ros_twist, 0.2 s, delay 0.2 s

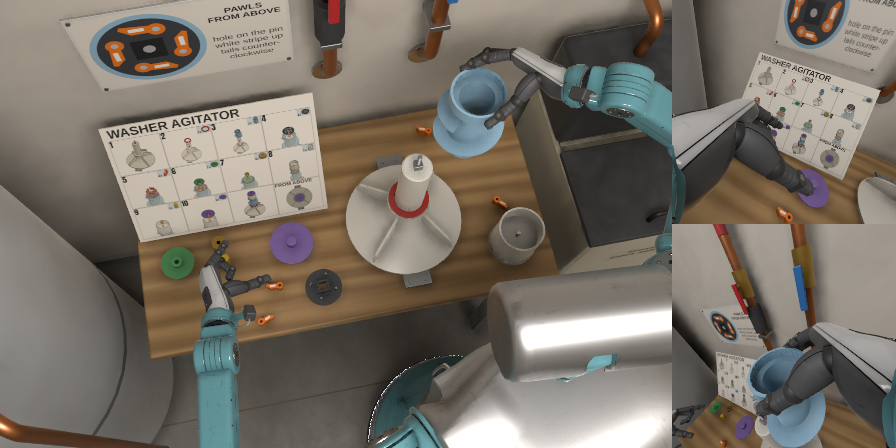R 481 -186 488, 19 81 -56, 97 -22 0, 87, tips 14 -4 125, 21 99 125, 4 98 125. L 524 269 190, 28 -77 -57, -94 -34 0, 64, tips 15 7 124, 15 -100 125, 6 -44 74. Base. Camera 109 316 1541, 27 -17 -95, -52 -86 0

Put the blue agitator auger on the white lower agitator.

right_twist: {linear: {x: 0.008, y: 0.166, z: 0.040}, angular: {x: 0.00, y: -0.04, z: 0.21}}
right_gripper: {position: 0.072}
right_thumb: {thumb_x: 0.000, thumb_y: 0.000, thumb_z: 0.000}
right_index: {index_x: 0.000, index_y: 0.000, index_z: 0.000}
right_middle: {middle_x: 0.000, middle_y: 0.000, middle_z: 0.000}
left_twist: {linear: {x: 0.000, y: 0.000, z: 0.000}, angular: {x: 0.00, y: 0.00, z: 0.00}}
left_gripper: {position: 0.064}
left_thumb: {thumb_x: 0.000, thumb_y: 0.000, thumb_z: 0.000}
left_index: {index_x: 0.000, index_y: 0.000, index_z: 0.000}
left_middle: {middle_x: 0.000, middle_y: 0.000, middle_z: 0.000}
cmd_vel: {linear: {x: 0.000, y: 0.000}, angular: {z: 0.00}}
